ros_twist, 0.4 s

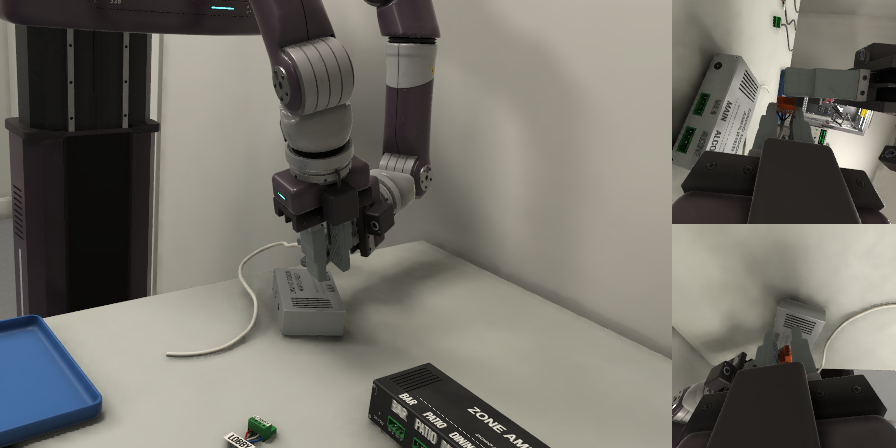R 524 -25 892, -7 29 -95, -19 -94 -28, 20. L 483 -10 889, 22 -94 -25, -5 -27 96, 19. Camera 1034 -545 1196, -66 68 -33, 68 72 11

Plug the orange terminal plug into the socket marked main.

right_twist: {linear: {x: 0.018, y: -0.010, z: 0.002}, angular: {x: -0.08, y: 0.05, z: -0.10}}
right_gripper: {position: 0.020}
left_twist: {linear: {x: -0.004, y: 0.030, z: -0.001}, angular: {x: 0.27, y: -0.46, z: -0.43}}
left_gripper: {position: 0.000}
